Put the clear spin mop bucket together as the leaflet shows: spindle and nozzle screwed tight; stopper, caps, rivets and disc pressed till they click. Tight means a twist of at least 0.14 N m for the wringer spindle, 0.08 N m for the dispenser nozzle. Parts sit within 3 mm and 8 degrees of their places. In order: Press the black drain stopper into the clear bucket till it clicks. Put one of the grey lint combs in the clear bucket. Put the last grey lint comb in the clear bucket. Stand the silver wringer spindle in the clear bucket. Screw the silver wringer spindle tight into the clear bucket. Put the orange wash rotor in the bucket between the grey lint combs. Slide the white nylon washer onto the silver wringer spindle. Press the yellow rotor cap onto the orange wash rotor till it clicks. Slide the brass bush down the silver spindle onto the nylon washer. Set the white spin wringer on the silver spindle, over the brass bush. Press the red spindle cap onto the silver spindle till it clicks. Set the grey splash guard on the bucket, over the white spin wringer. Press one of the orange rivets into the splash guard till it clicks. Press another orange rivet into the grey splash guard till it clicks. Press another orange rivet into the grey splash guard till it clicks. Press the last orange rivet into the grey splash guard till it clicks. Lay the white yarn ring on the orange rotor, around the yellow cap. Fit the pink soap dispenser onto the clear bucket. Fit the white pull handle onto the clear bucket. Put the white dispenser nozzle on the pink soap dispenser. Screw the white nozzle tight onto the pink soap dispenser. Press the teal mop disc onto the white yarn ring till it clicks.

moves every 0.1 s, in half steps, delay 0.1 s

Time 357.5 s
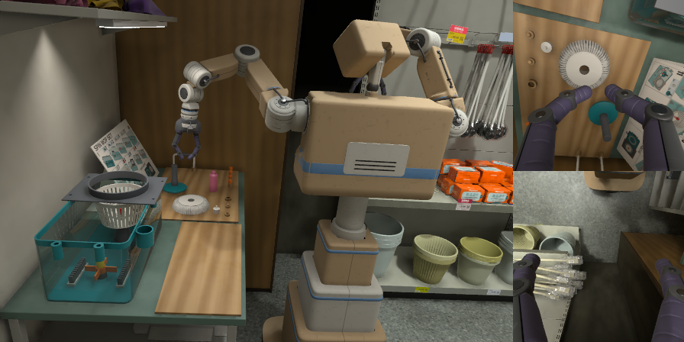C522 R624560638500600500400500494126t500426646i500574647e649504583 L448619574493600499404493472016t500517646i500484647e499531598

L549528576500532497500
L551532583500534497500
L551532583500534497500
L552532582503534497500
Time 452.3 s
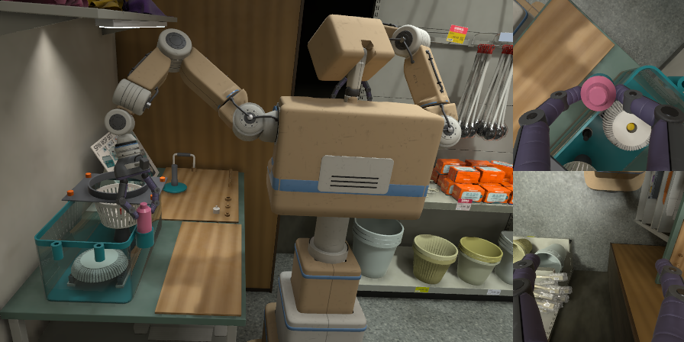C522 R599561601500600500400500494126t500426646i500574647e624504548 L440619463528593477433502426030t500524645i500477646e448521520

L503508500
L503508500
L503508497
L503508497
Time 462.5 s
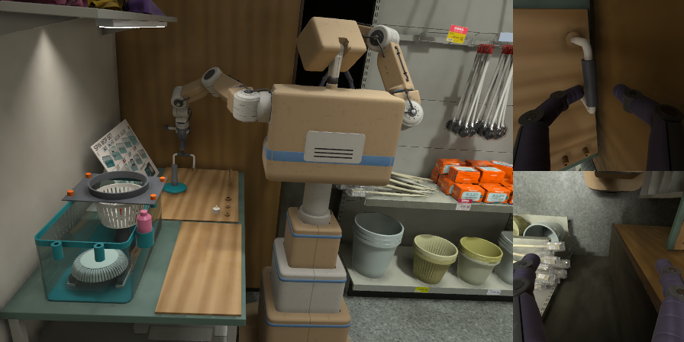C522 R596561659500600500400500494126t500426646i500574647e621504605 L425648679498591541495459591032t500524646i500476647e468557626

L503520497
L503512497
hold
hold
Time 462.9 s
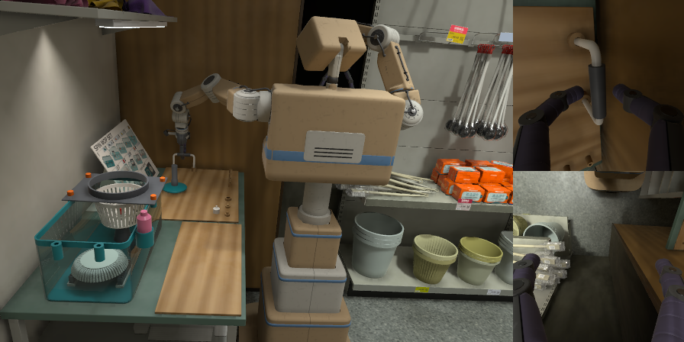C522 R596561659500600500400500494126t500426646i500574647e621504605 L425654679498591541495459591032t500524646i500476647e467562626

hold
hold
Lt500494500i500505500
hold
Lt500494500i500505500
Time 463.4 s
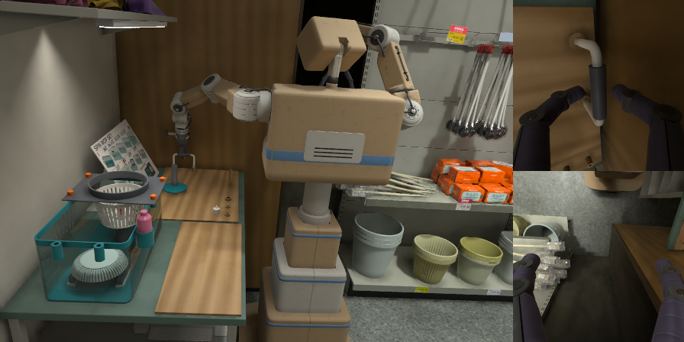C522 R596561660500600500400500494126t500426646i500574647e621504605 L424654679498591541495459591030t500523646i500477647e467562626

Lt500494500i500505500
Lt500494500i500505500
Lt500494500i500505500
Lt500498499i500502499
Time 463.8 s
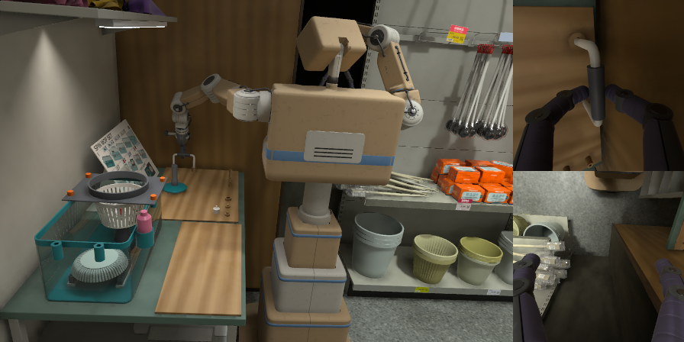C522 R596561659500600500400500494126t500426646i500574647e621504605 L424654679497591541495459591016t500515647i500483647e467562626

Lt500491495i500514494
Lt500482491i500526487
Lt500477488i500534482
L504492495i500533482
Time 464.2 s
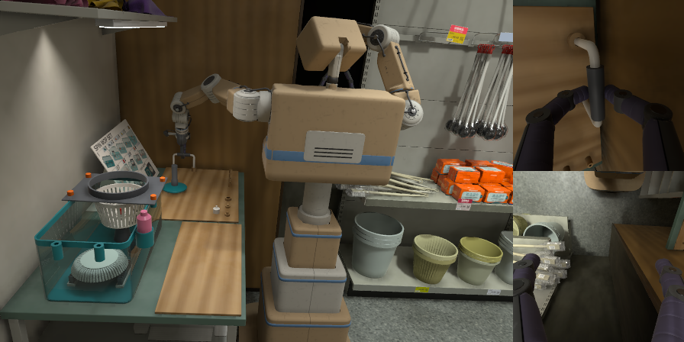C522 R596561660500600500400500494126t500426646i500574647e621504605 L424654679498591541495459591012t500513645i500484646e467562626

L504470493500498500500
L501446486500494500500
L501438464500482500500
L499446442500472500500
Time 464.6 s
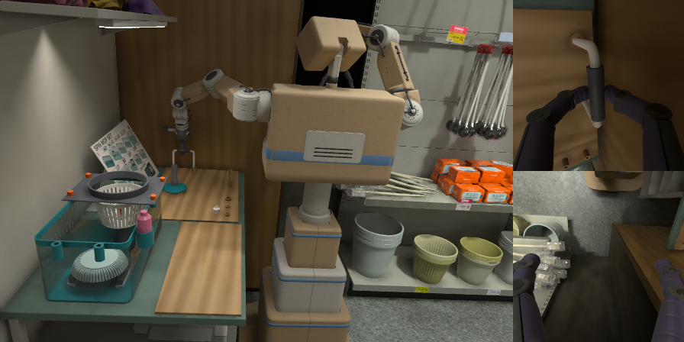C522 R596561660500600500400500494126t500426646i500574647e621504605 L424647677496591541492459591011t500512645i500484646e469558626

L497450431500466500500
L494452428500464500500
L494454428498464499500e525452495
L494454428498464499500e523450491
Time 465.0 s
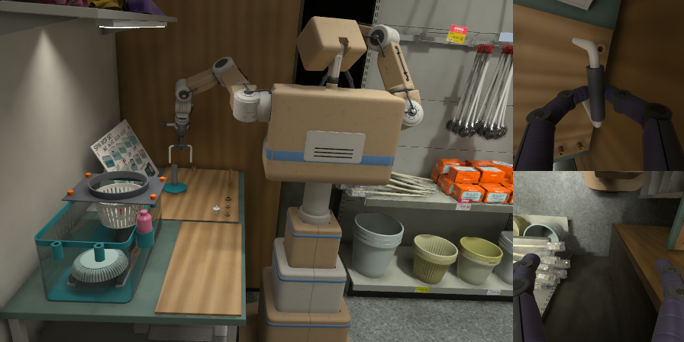C522 R596561659500600500400500494126t500426646i500574647e621504605 L423637663486591540470458586011t500512645i500484646e477545628

L496452429498464499500
L496452429498464499500
L494452428497462500500
L493454430497464500500
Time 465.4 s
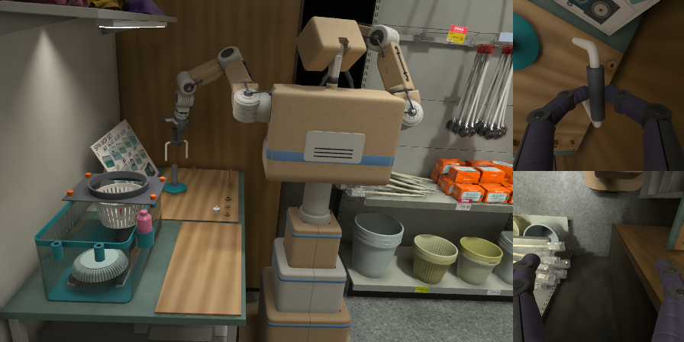C522 R596561659500600500400500494126t500426646i500574647e621504605 L422628648477591534448459575011t500512645i500484646e483535626

L495458437498466499500
L496464445500472500500
L498476465500482500500
hold
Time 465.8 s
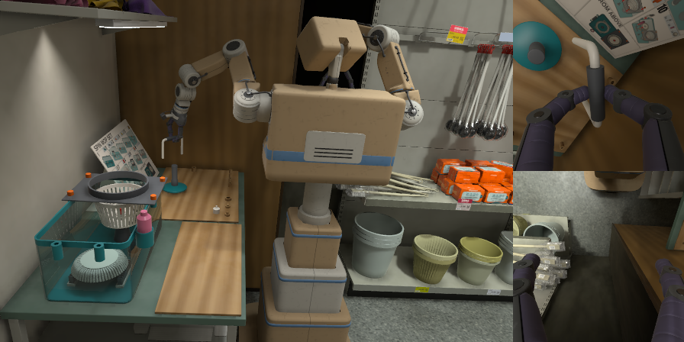C522 R596561659500600500400500494126t500426646i500574647e621504605 L420620636470591528433458561011t500512645i500484646e487528623

hold
hold
hold
B494500500
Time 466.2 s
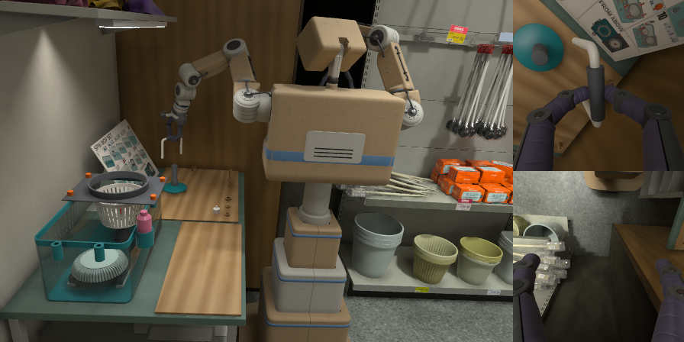C522 R596561660500600500400500494126t500426646i500574647e621504605 L420620635470591528432459561011t500512645i500484646e487527623

B482500500
B469501500
B459501500
B449501500
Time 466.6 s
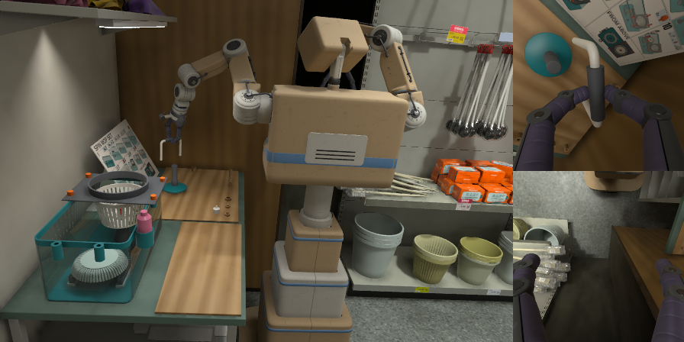C522 R596561651500600500400500494126t500426646i500574647e621503598 L420620627470591527432459561011t500512645i500484646e487527616

B441502500
B437502500
B435502500
B435502501
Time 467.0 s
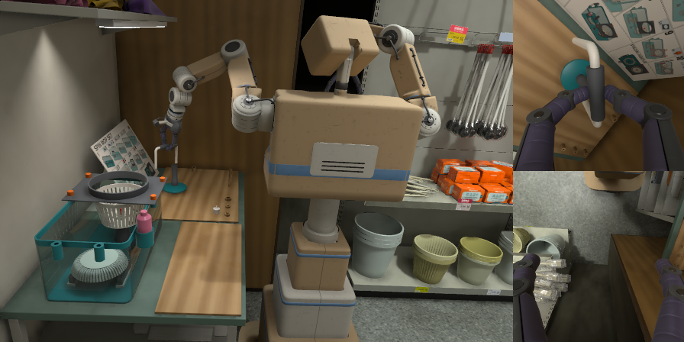C522 R597560625500600500400500494126t500426646i500574647e622504574 L421620601470591528432459561011t500512645i500484646e488527592

B438501501
B446501500
B453501500
B464501500
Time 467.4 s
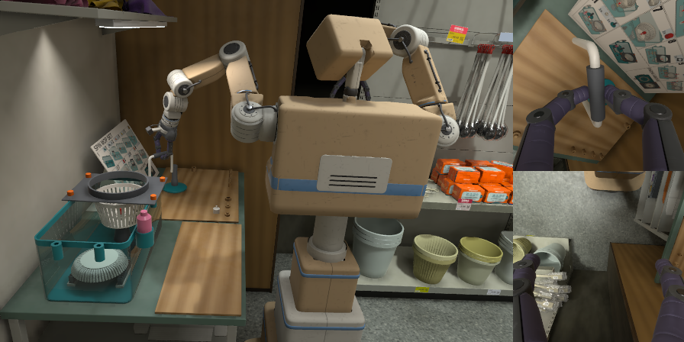C522 R598561600500600500400500494126t500426646i500574647e623504549 L422620576470591528432459560011t500512645i500484646e490527566

B475501500
hold
hold
hold
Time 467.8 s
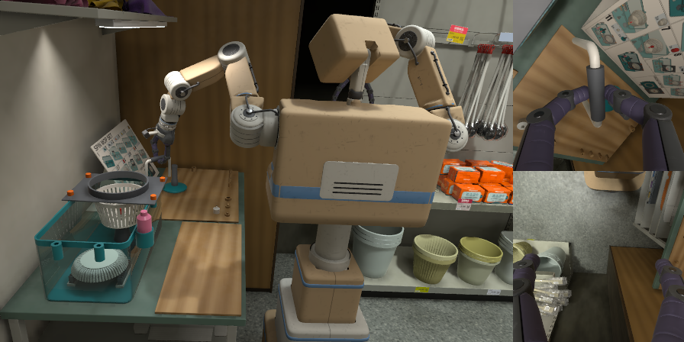C522 R598561591500600500400500494126t500426646i500574647e623504539 L422620567470591528432459561011t500512645i500484646e490528556

hold
hold
L502494491500500500500
hold
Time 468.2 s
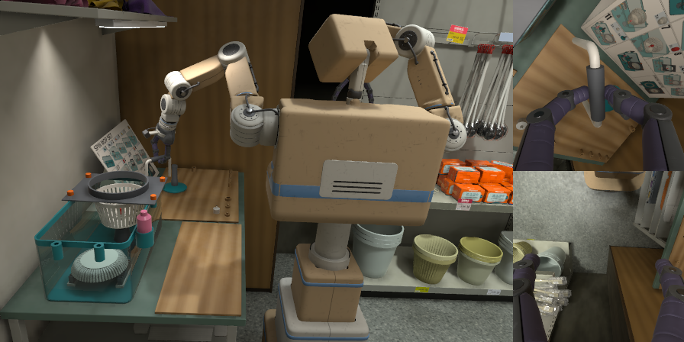C522 R598561592500600500400500493126t500426646i500574647e623504538 L422620568470591528432459561011t500512645i500484646e490527555

hold
L503468497500488500500
L502436491500474500500
L502414476500462500500
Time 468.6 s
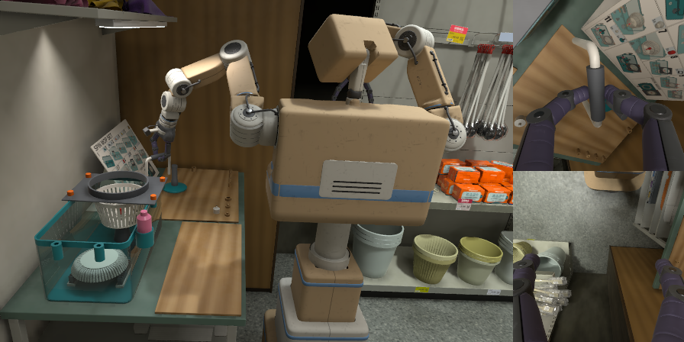C522 R598561593500600500400500494126t500426646i500574647e623504538 L422616568468591526429459557011t500512645i500484646e491526555

L499408457500452500500
L494422438498448499500
L488438420498448499500
L487458406498448499500e504476480
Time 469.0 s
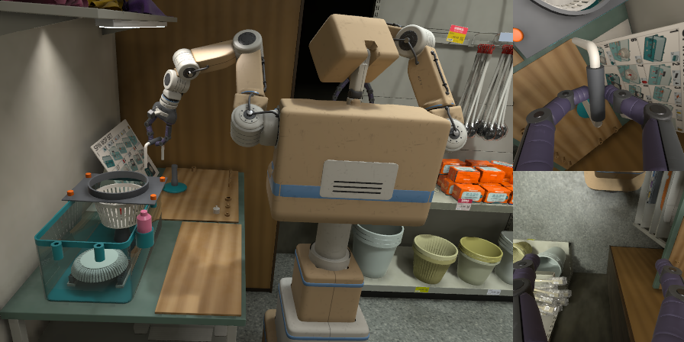C522 R598561592500600500400500493126t500426646i500574647e623504538 L421600558462591513413459529011t500512645i500484646e500518551

L487472399498448499500
L487478393500446500500
L487482396500448500500
L487484396498448499500
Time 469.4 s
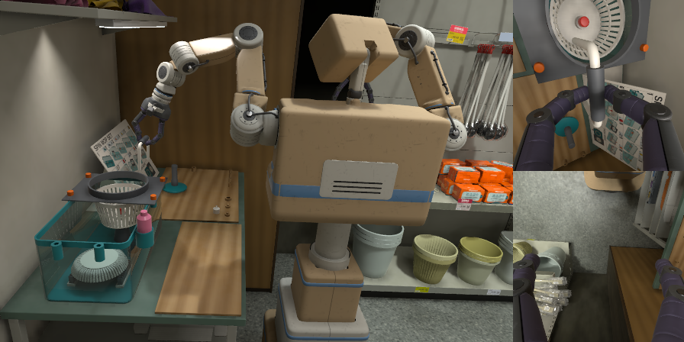C522 R598561592500600500400500494126t500426646i500574647e623504538 L418595539460592501408460499011t500512645i500484646e500513547

R503498497 L486484400498450499500
L489486416498456499500
L492488431498466499500e477492487
L496490461500480500500
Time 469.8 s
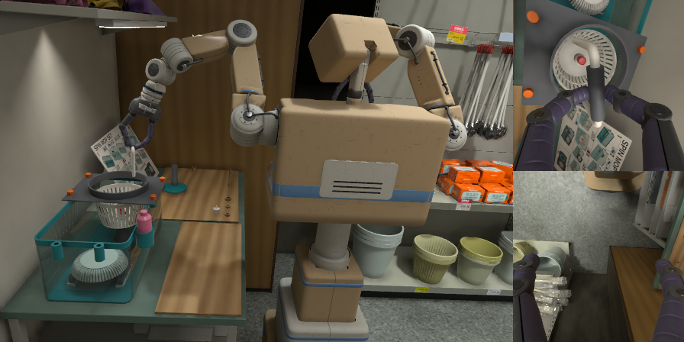C522 R598561592500600500400500494126t500426646i500574647e623504538 L415592517464592486415461465011t500512645i500484646e494512544

L500494484
hold
L504498498497500500500
hold
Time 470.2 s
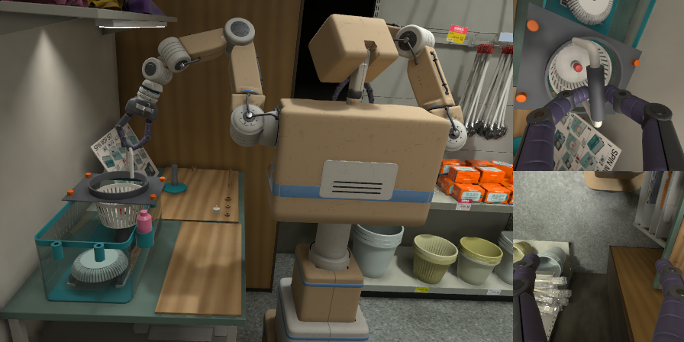C522 R598561592500600500400500494126t500426646i500574647e623504538 L415591514465592484417461460011t500512645i500484646e492511542

hold
L501496498 B499500500
B490500500
L503496497 B475500500
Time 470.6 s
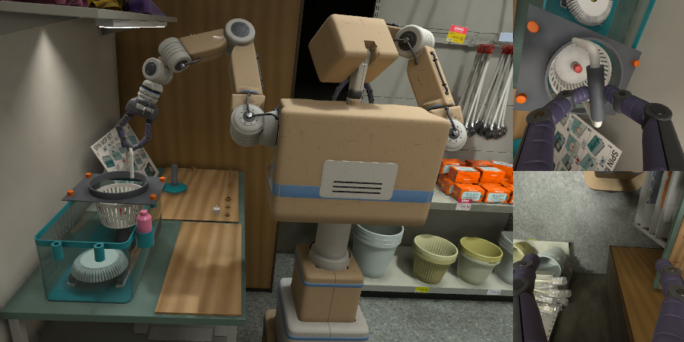C522 R598561592500600500400500493126t500426646i500574647e623504538 L415591514465592483417461460011t500512645i500484646e492511543

B462501500
B455501500
B457501500
B467500500
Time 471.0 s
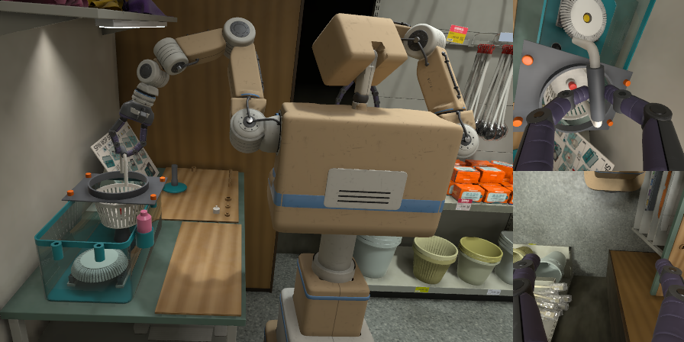C522 R599560575500600500400500493126t500426646i500574647e624503523 L416591496465592483417461460011t500512645i500484646e493511528

B483500500
hold
hold
hold
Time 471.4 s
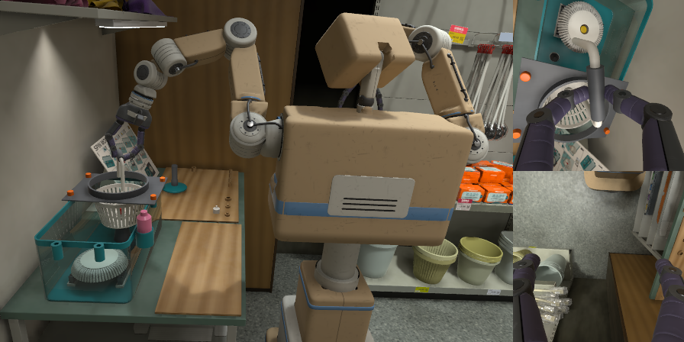C522 R599561570500600500400500494126t500426646i500574647e624504516 L416591492465592483417461460011t500512645i500484646e494511520

hold
hold
hold
hold
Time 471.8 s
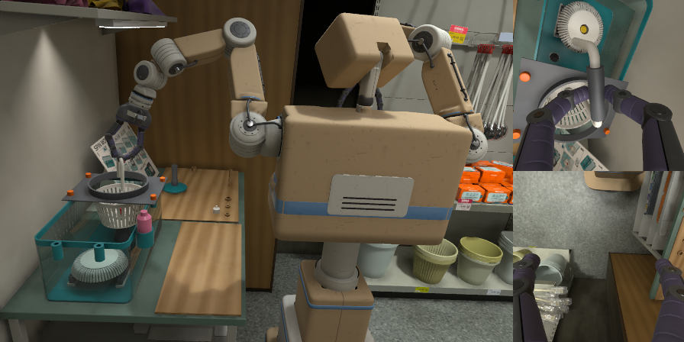C522 R599560569500600500400500493126t500426646i500574647e624504515 L416591491465592483417461460011t500512645i500484646e494511520

hold
hold
hold
L499498473500484500500
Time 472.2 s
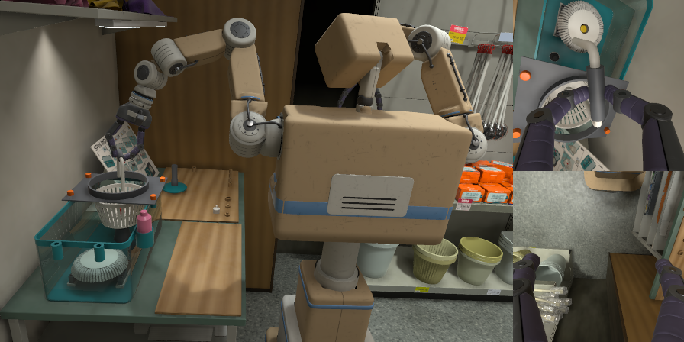C522 R599561570500600500400500493126t500426646i500574647e624504516 L416591491465592483417461460011t500512645i500484646e494511520

L493500448500468500500
L487510425500454500500
L484518406501442498500
L483522398501436498500
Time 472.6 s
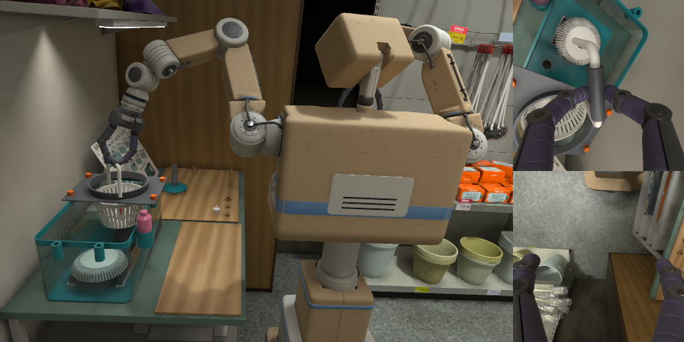C522 R599561570500600500400500493126t500426646i500574647e624504516 L414593480471592475430461440011t500512645i500484646e488512519

L484522396502434501500
L484522396500436503500
L486522398500436500500
L483520401500438500500
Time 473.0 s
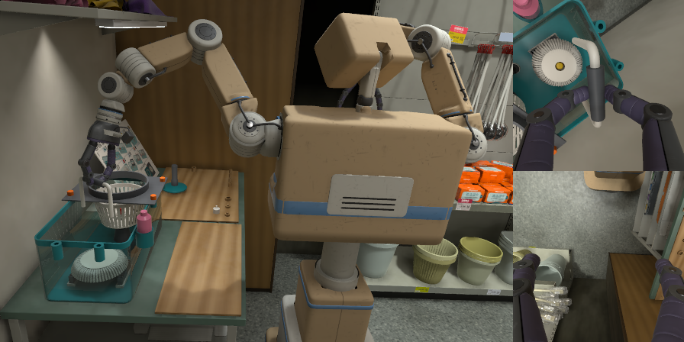C522 R599561570500600500400500494126t500426646i500574647e624504516 L411598460484593466460462416011t500512645i500484646e471514511

L484522406500442500500
L488526423499454502500
L493526448499470502500t500479490i500533482
L499516473499484502500
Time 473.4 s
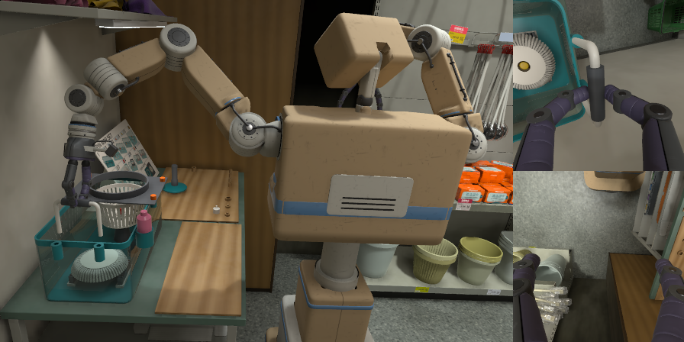C522 R599561569500600500400500494126t500426646i500574647e624504516 L408604440500593463500463407011t500512645i500484646e456517498

hold
hold
hold
L500500500
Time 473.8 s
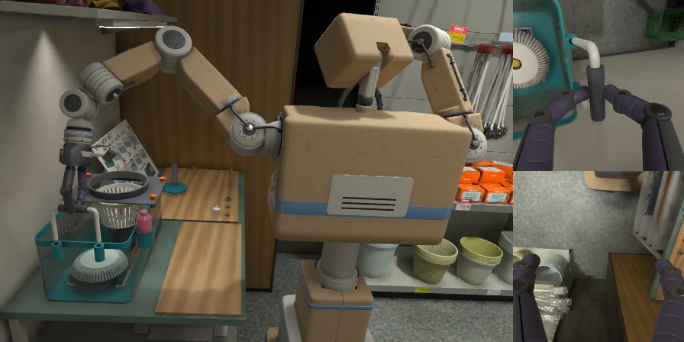C522 R599561570500600500400500494126t500426646i500574647e624504516 L408606438502593462504462407011t500512645i500485646e453519495

L500504500499500502500
hold
hold
hold
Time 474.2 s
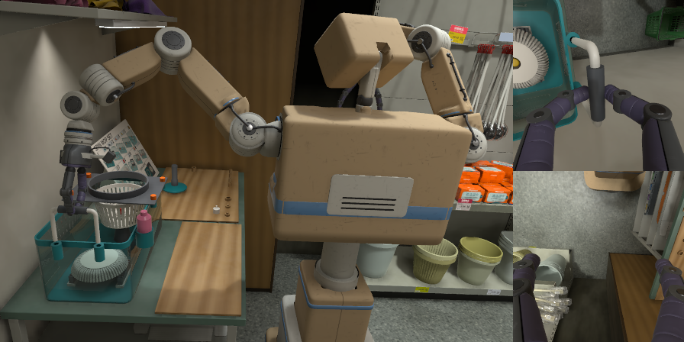C522 R599561570500600500400500493126t500426646i500574647e624504516 L407607438501592462504462408011t500512645i500485646e453520496

hold
L501498498
L501502498500502500500
L503506497
L504508498
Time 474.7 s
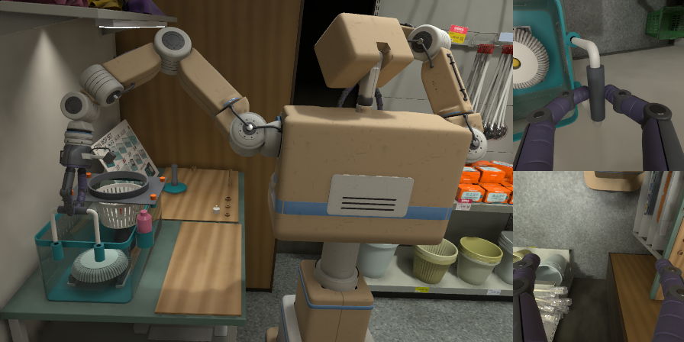C522 R599561570500600500400500494126t500426646i500574647e624504516 L407607438501592462503462408011t500512645i500485646e453520496

L504508498
L503508497
L503508497
L501508498
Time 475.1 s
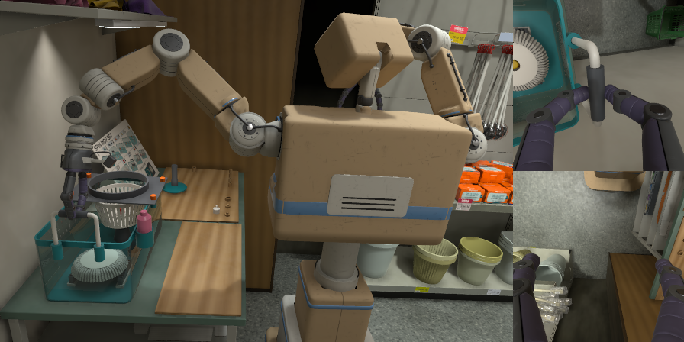C522 R599561570500600500400500493126t500426646i500574647e624504516 L408610438501592462503462408011t500512645i500485646e452521496

L503508500e498500496
L504508498
L503508497
L501508498
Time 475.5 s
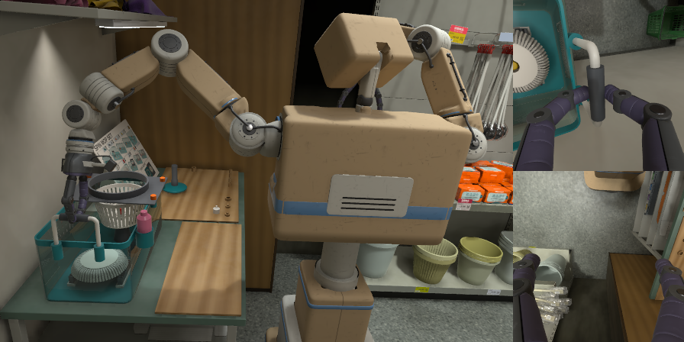C522 R599561570500600500400500494126t500426646i500574647e624504516 L408612438501592462503462408011t500512645i500485646e452521495

L501510498
L503510497
L503508497
L503508500500500503500
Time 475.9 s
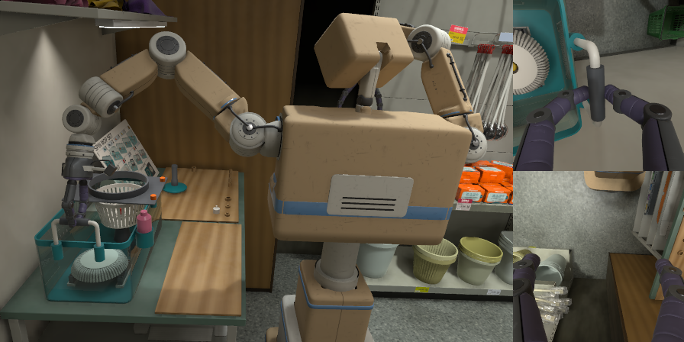C522 R599561570500600500400500493126t500426646i500574647e624504516 L408615438501592462503462408011t500512645i500485646e451523495

L503508500
L503508497
L503508497
L503506497
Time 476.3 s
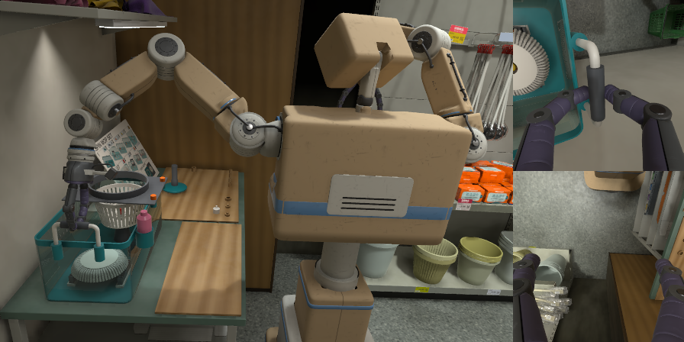C522 R599561570500600500400500494126t500426646i500574647e624504516 L408617438500592462504462408011t500512645i500485646e450524495

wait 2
Lt500483492i500527486
L501498498t500493497i500511496
Lt500501500i500499500
Lt500503500i500497500
Lt500504500i500495500
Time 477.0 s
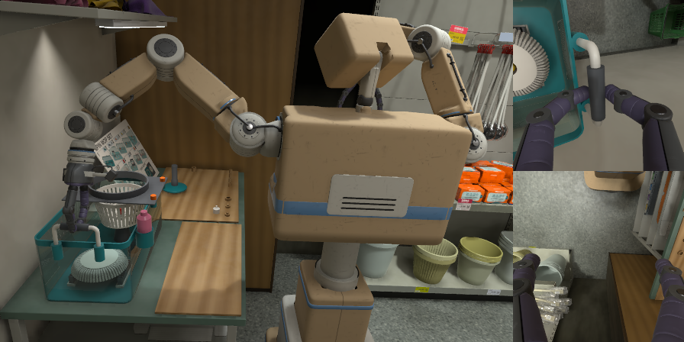C522 R599561570500600500400500494126t500426646i500574647e624504516 L407618438500592462504462408014t500514646i500484646e449524495

Lt500515500i500486500
Lt500515500i500489500
Lt500510500i500493500
hold
